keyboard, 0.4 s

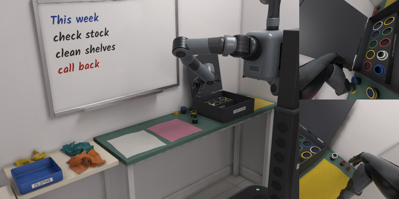R 718 544 2130, 0 100 0, -58 0 81, 96, tips 17 -13 122, 29 106 123, 6 107 125, -18 107 121. L 288 591 1918, -32 95 1, 7 4 -100, 20, tips 17 -21 123, 26 -72 125, 6 -44 74, -13 -41 66. Base. Camera 740, -1 30 95, 100 5 0

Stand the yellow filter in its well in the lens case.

L> a75 f14 s1 i2 e1 l1
